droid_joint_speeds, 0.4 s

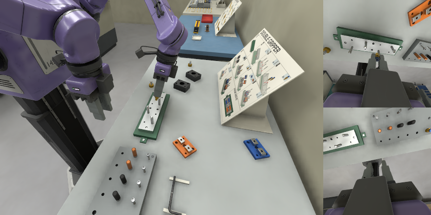R joints 158 35 33 131 -30 -70 75, 369 -165 183, 0 0 -100, 0 -100 0, 27. L joints 135 2 33 93 4 -64 56, 469 29 126, -18 -16 -97, 10 -98 14, 12. Torso joints 771. Base. Camera 606 -408 471, -20 71 -68, 96 27 0

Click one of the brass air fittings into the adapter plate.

[-0.01, -0.01, 0.01, -0.01, 0.01, 0.00, 0.00, 0.71, 0.03, -0.32, -0.12, 0.16, -0.28, 0.47, 0.03, 1.00, 0.000, 0.000, 0.000, 0.000]
